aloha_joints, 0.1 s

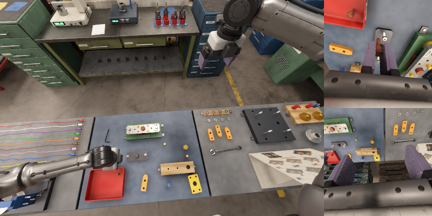R joints 108 49 -95 96 103 -97 48, 536 -275 1377, 0 0 -100, 0 -100 0, 94. L joints 63 53 -107 128 51 -71 -13, 314 215 1001, 0 0 -100, 99 -13 0, 13. Torso joints 561. Base. Camera 223 -12 1691, 45 -9 -89, -19 -98 0
[1.093, 0.920, -1.874, 2.229, 0.887, -1.247, -0.227, 0.14, 1.890, 0.847, -1.658, 1.681, 1.798, -1.698, 0.839, 1.00, 0.561, 0.000, 0.000, 0.000]

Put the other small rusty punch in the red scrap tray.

[1.073, 1.053, -1.933, 2.314, 0.804, -1.207, -0.240, 0.00, 1.891, 0.846, -1.658, 1.680, 1.798, -1.700, 0.838, 1.00, 0.560, 0.000, 0.000, 0.000]
